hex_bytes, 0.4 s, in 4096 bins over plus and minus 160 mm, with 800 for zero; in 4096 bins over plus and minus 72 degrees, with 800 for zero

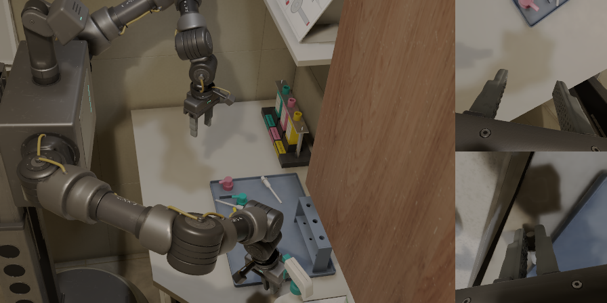R 192 1287 900, 20 98 5, -74 12 66, 11. L -12 1102 1323, 0 100 0, -59 0 -80, 54. Base. Camera 1327, 4 67 74, 100 -6 0

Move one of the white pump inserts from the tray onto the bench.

6CF98576D93D98BA2EEF3800800800800800800813800800800
